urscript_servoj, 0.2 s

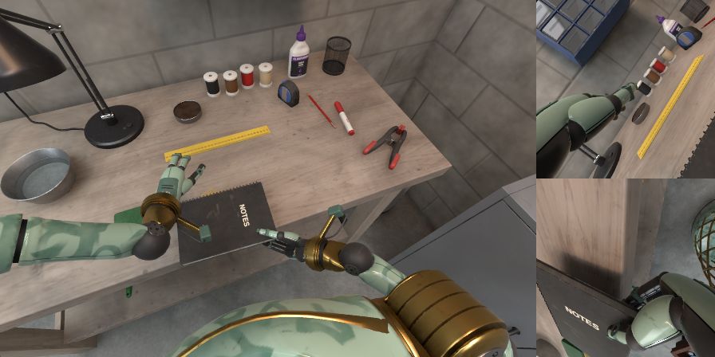R joints 150 142 -12 139 -136 -41 158, 308 -80 49, 65 76 8, 5 6 -100, 7, tips 14 29 104, 18 48 105, 6 49 105. L joints 108 22 45 121 9 67 -61, 461 50 99, 48 -3 -88, -83 29 -47, 12, tips 58 -73 73, 25 -95 100, 4 -101 106. Torso joints 742. Camera 120 -25 589, 50 -18 -85, -35 -94 0
servoj([2.6102, 2.4762, -0.2051, 2.4226, -2.3817, -0.7220, 2.7499]) # right
rq_move(234) # right
set_thumb([0.014, 0.029, 0.104]) # right
set_index([0.018, 0.048, 0.105]) # right
set_middle([0.006, 0.049, 0.105]) # right
servoj([1.8776, 0.3888, 0.7870, 2.1064, 0.1591, 1.1766, -1.0716]) # left
rq_move(217) # left
set_thumb([0.058, -0.073, 0.073]) # left
set_index([0.025, -0.095, 0.100]) # left
set_middle([0.004, -0.101, 0.106]) # left
set_torso([0.742])

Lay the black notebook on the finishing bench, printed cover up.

servoj([2.6083, 2.4708, -0.1970, 2.4343, -2.3524, -0.6859, 2.7378]) # right
rq_move(255) # right
set_thumb([0.019, 0.068, 0.080]) # right
set_index([0.016, 0.024, 0.091]) # right
set_middle([0.004, 0.033, 0.098]) # right
servoj([1.8774, 0.3886, 0.7869, 2.1073, 0.1589, 1.1776, -1.0714]) # left
rq_move(218) # left
set_thumb([0.058, -0.074, 0.072]) # left
set_index([0.024, -0.095, 0.100]) # left
